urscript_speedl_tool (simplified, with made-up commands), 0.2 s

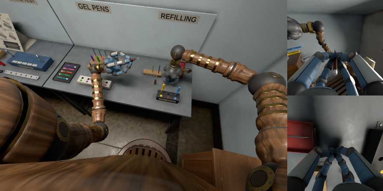R 205 746 540, 3 100 0, -84 3 -54, 6, tips 0 -14 179, 13 -1 179, 0 12 179, -13 0 178. L -85 481 489, 87 -46 -19, -21 -68 70, 6, tips 0 13 178, 13 0 179, 0 -12 179, -14 1 179. Camera 772, 0 88 48, 100 0 0

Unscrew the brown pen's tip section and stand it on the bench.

right: speedl(in_tool([0.000, 0.000, 0.000, 0.00, 0.00, 0.00]), a=5)
right: rq_move(244)
right: set_thumb([0.000, -0.011, 0.003])
right: set_index([0.016, 0.003, 0.002])
right: set_middle([-0.001, 0.015, 0.002])
right: set_ring([-0.012, 0.000, 0.001])
left: speedl(in_tool([0.000, 0.000, 0.000, 0.00, 0.00, 0.00]), a=5)
left: rq_move(255)
left: set_thumb([0.000, 0.000, 0.000])
left: set_index([0.000, 0.000, 0.000])
left: set_middle([0.000, 0.000, 0.000])
left: set_ring([0.000, 0.000, 0.000])
